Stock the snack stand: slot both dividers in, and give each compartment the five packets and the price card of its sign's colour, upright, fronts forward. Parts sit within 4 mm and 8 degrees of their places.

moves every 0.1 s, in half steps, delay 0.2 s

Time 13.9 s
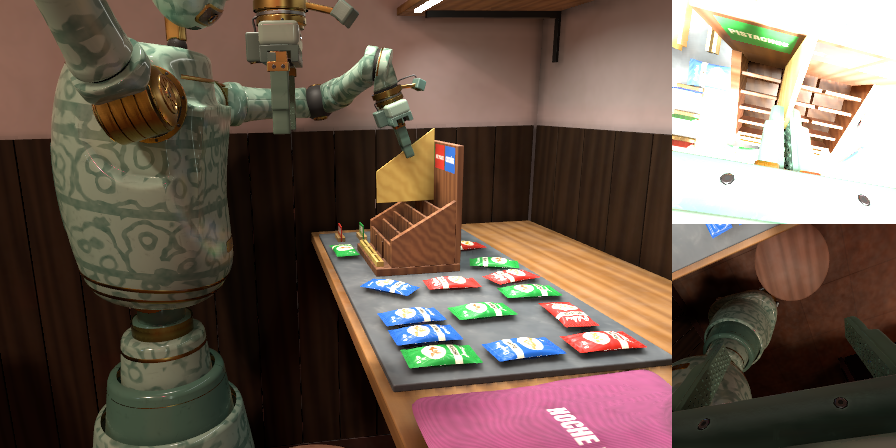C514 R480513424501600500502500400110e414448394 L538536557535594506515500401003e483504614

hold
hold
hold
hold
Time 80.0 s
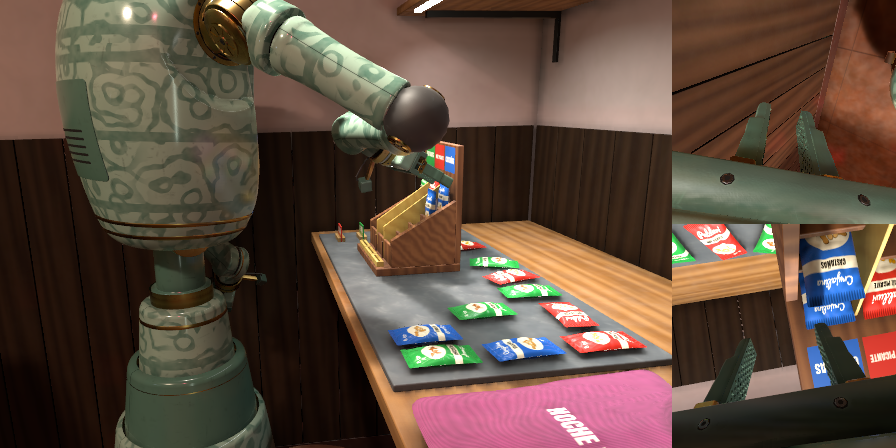C514 R552546519583550525470503595058e524511436 L417640582475580555496555417026e379550572

R573600454490494534500
R571598471494496529500
R560592482495496527500
R537570493497496521500
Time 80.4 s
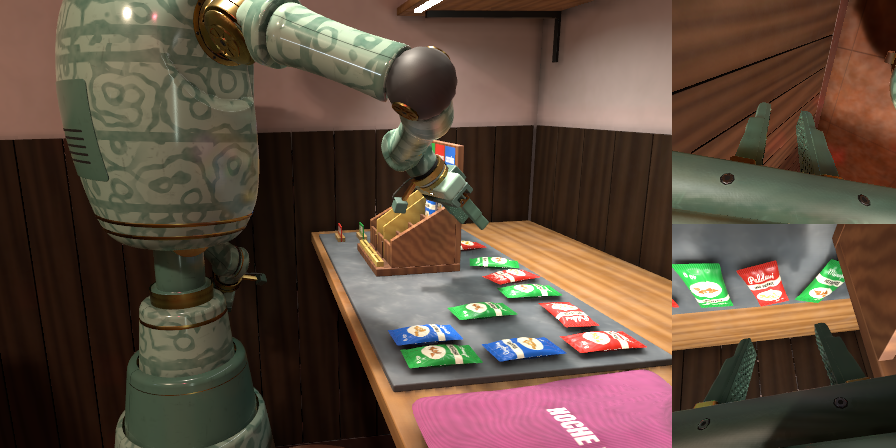C514 R568567504564573523464503593058e524499425 L417640582475580554496555417026e378550572

R520546497498498514500
R506520501499498508500
hold
R498500500
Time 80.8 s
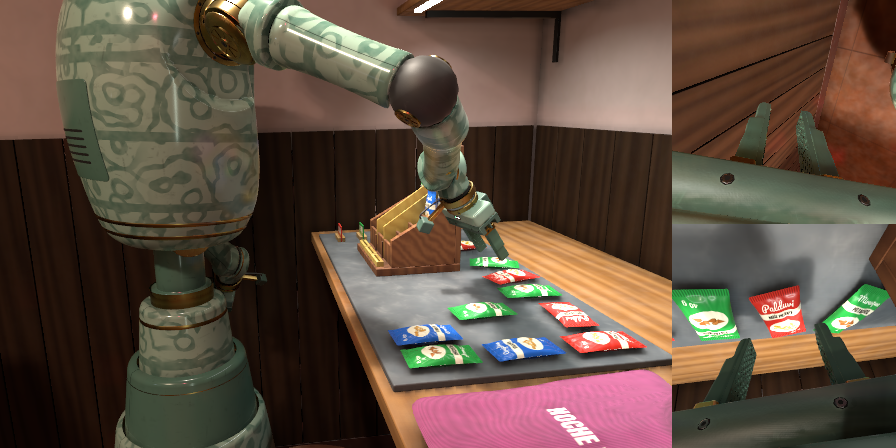C514 R575580502554582522462500592058e525501429 L417640582475580554496555417026e378550572

hold
R500502500500500500508
R500512500
R500526498
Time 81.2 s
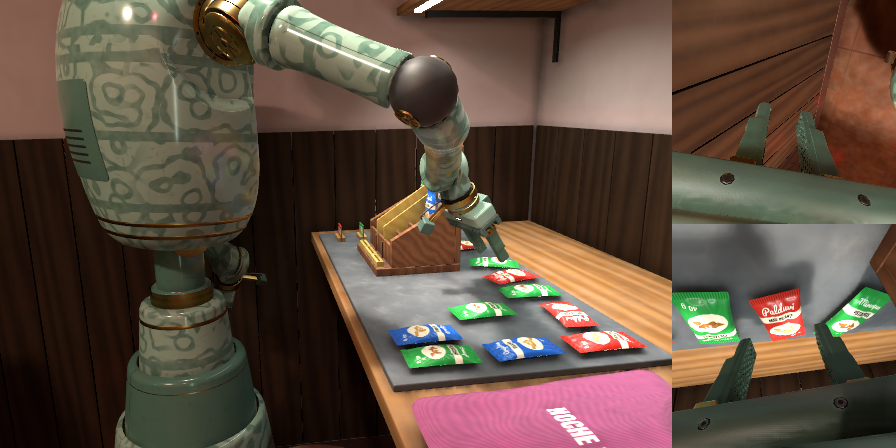C514 R575581502553582522461500592058e526502429 L417640582475580554496555417026e378550572

R501546496
R502558498
R500554498
R498538500
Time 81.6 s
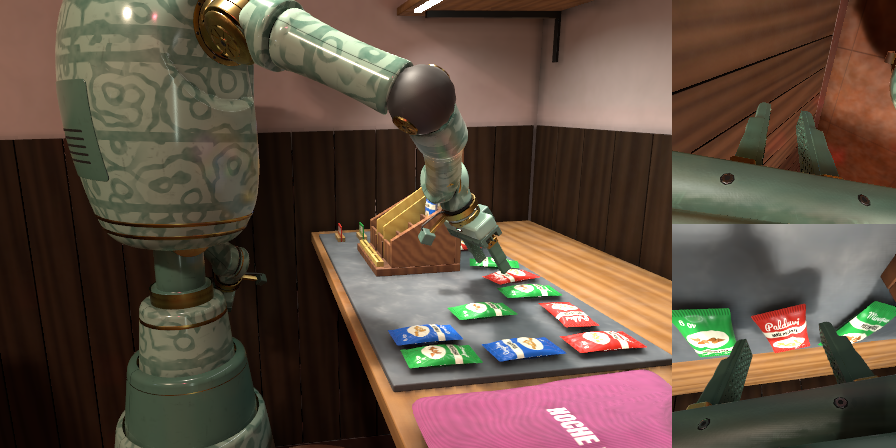C514 R575588501553582522461500592066e525504431 L417640582475580554496555417026e378550572

R498518500
hold
hold
R500498500500502500486
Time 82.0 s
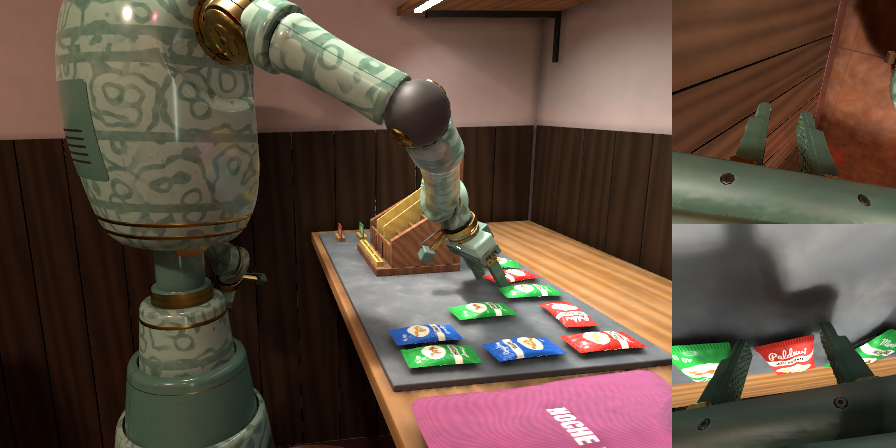C514 R575595501553582522461500592066e524509434 L417640582475580554496555417026e378550572

hold
R500500500500500500500
hold
hold
hold
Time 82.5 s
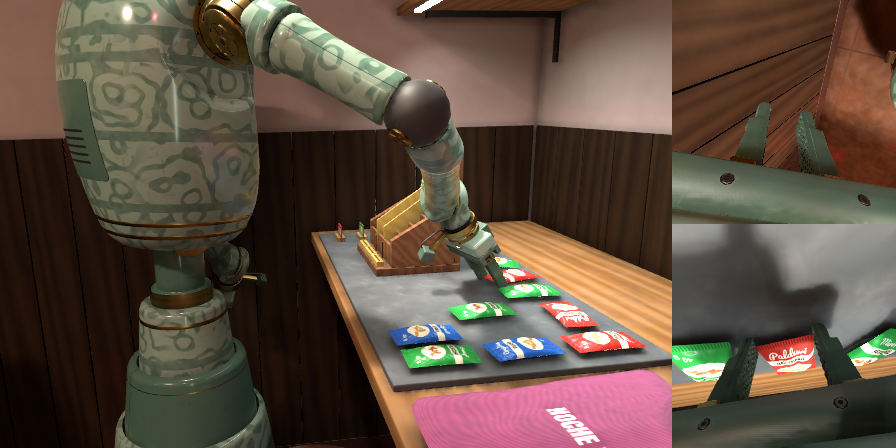C514 R575594501553582522462500592054e524509434 L417640582475580555496555417026e378550572

R500492500504508501500
R498484500510520503500
R490470501520538501500
R478460501531554502500
R464450503538566501500
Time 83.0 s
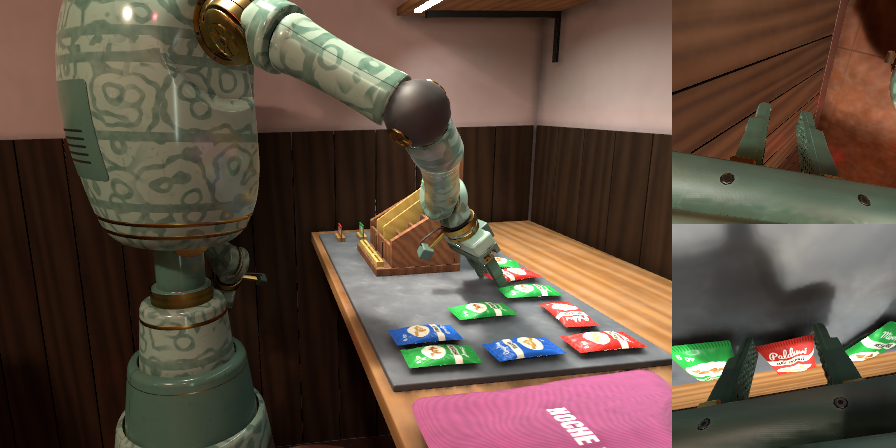C514 R575593501553582522468496595054e524509433 L417640582475580554496555417026e378550572

R452444506544574500500
R443440512548580498500
R438438516552580497500e478532501
R432438523554576497500
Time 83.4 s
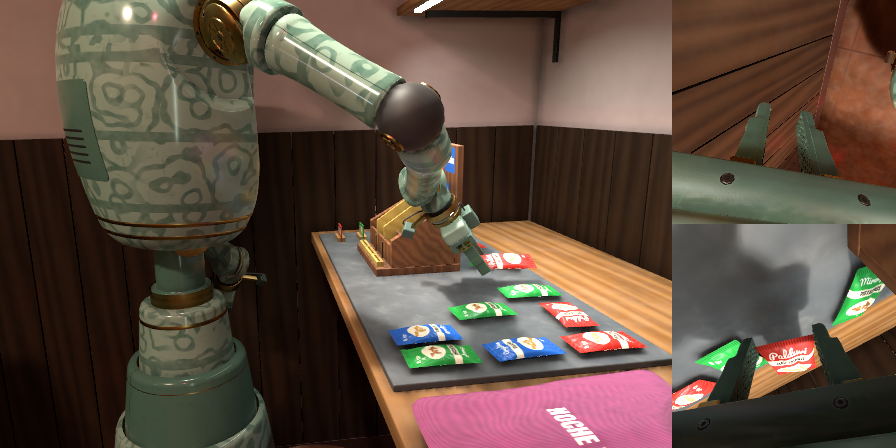C514 R570585502560578518504475597054e521510429 L417640582475580554496555417026e378550572

R427434530556576499500
R424430538557574503500
R422424549559574504500
R427422558561572504500
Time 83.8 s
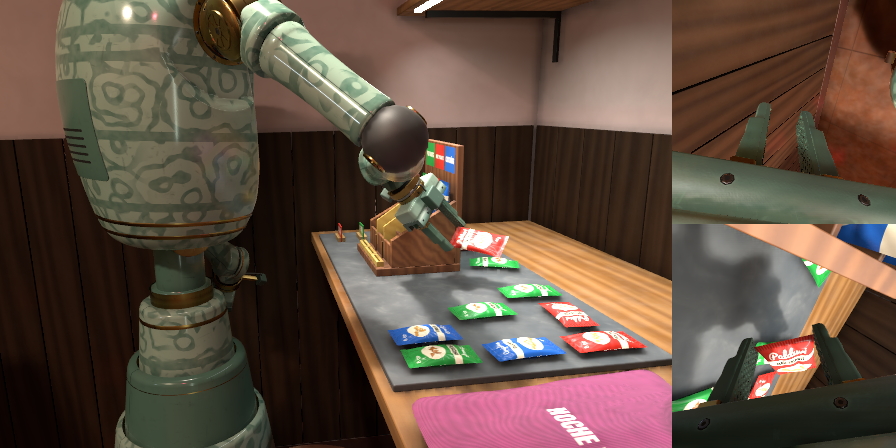C514 R555571506570571509554440559054e515519431 L417640582475580555496555417026e379550572

R434422563561570504500
R445422570563568504500
R457426574565566504500
R472434578568562499500
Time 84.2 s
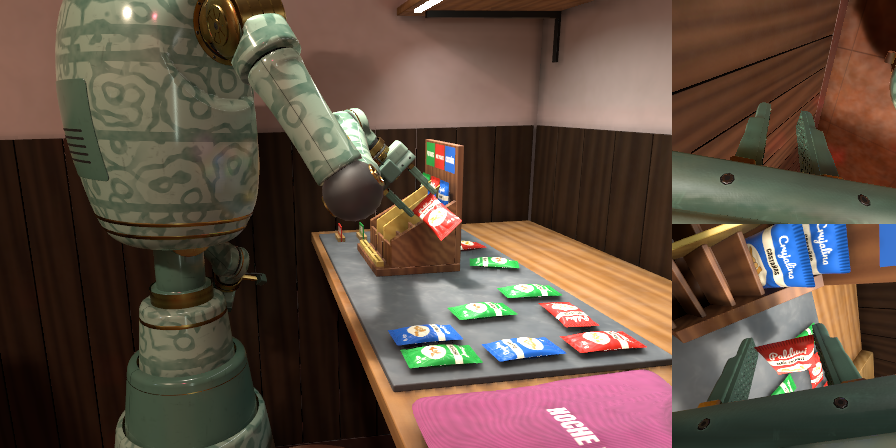C514 R539555518571571503571429496054e499540448 L417640582475580555496555417026e379550572

R488440578570560495500
R504444578574558492500e483494587
R514452575576554492500
R520464564572548493500
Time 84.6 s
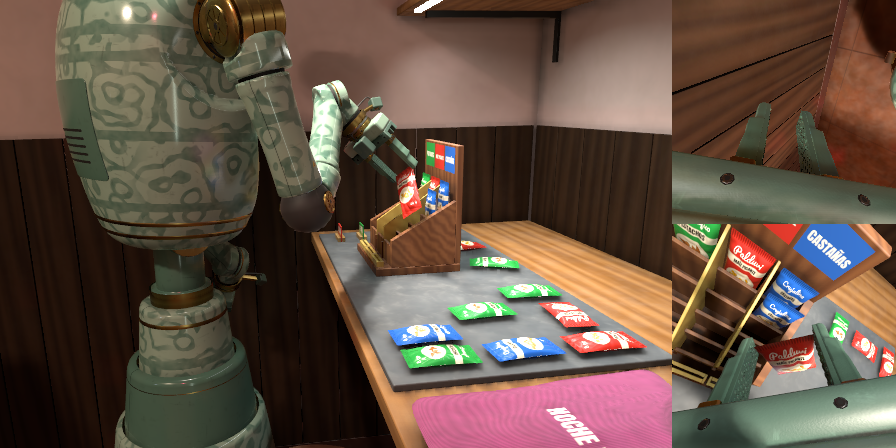C514 R533541533573569505555447435054e482548475 L417640582475580554496555417026e379550572

R523476551564540494500
R518490532548530496500
R510500515530518498500
R504502503514508498500
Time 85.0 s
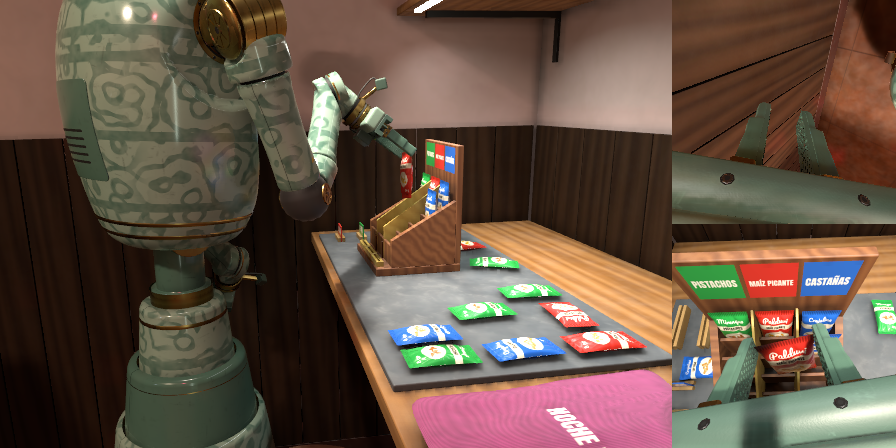C514 R537533547579561510523487404054e481546486 L417640582475580554496555417026e379550572

hold
R500500500
hold
R502500502
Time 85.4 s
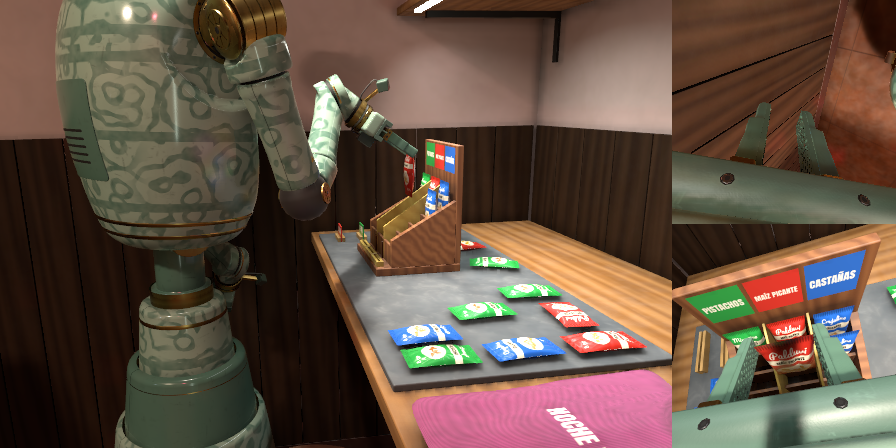C514 R539533548581558512514500401054e481546486 L417640582475580554496555417026e379550572

R510510503
R521520505e522496487
R533528506e532496484
R539534507498498500500e534494481
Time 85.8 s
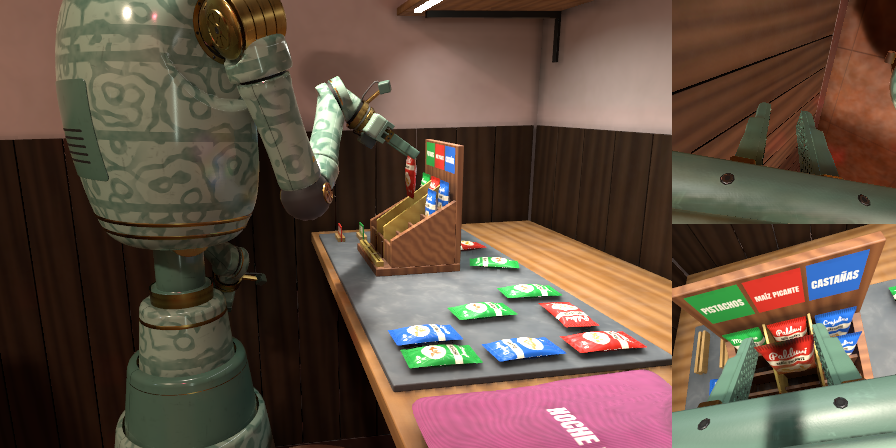C514 R540535549581558512514500401054e482546486 L417640582475580554496555417026e379550572

R529542506e524498481
R513546504e513500478
R502548502e507504477
R500548500e503502477
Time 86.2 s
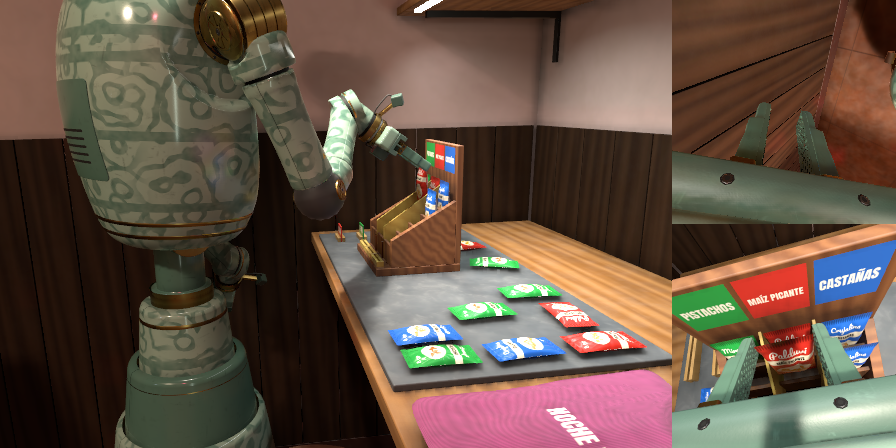C514 R546542550580558512515499401054e488545482 L417640582475580554496555417026e378550572

R500544498e502502482
R498534498e500502486
R498520500
hold
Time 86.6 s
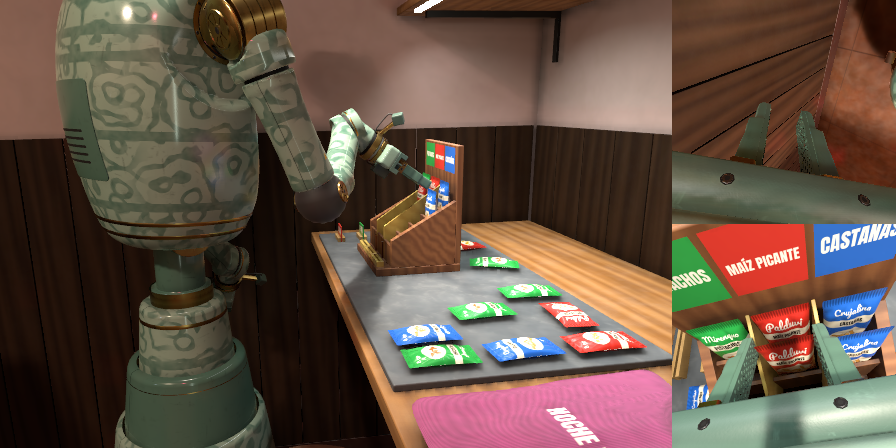C514 R547552550580558512515499401054e489545478 L417640582475580554496555417026e379550572

hold
R500500500500500500504
hold
hold
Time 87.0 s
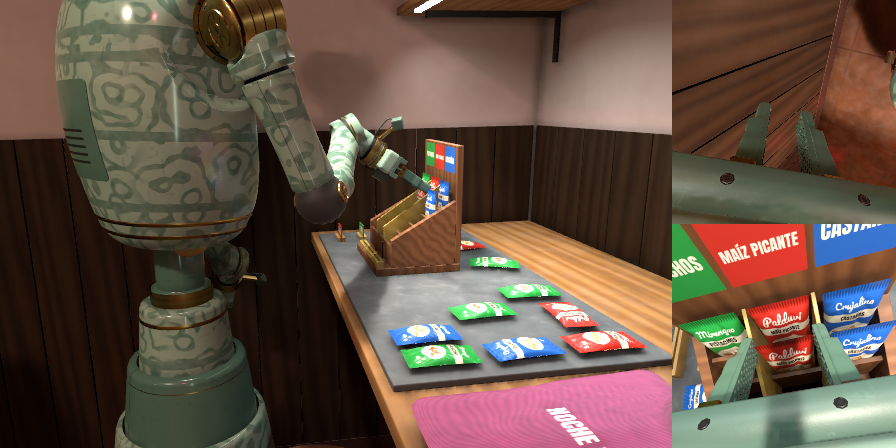C514 R547554550581558512515499401054e489546477 L417640582475580554496555417026e379550572

hold
hold
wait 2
R490486497
R479470495
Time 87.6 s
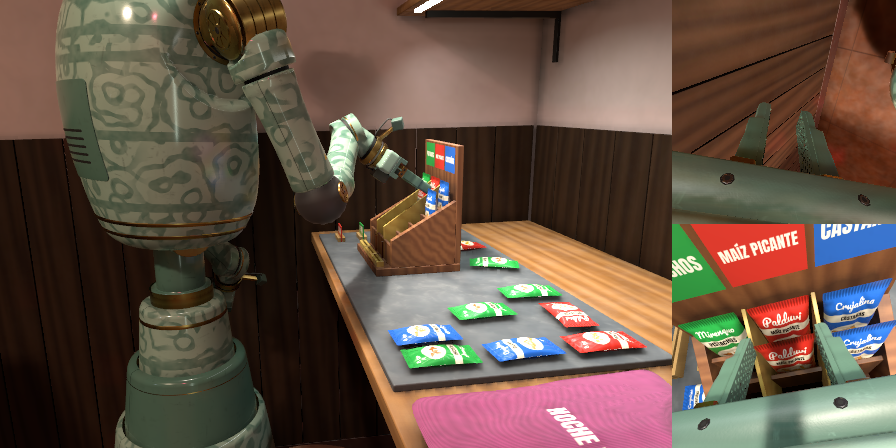C514 R547554550581558512515499401058e489546477 L417640582475580554496555417026e379550572

R468456488498500502500
R466450474497502506500
R480456438496502517500e466510502
R499470401493502527500e466510488
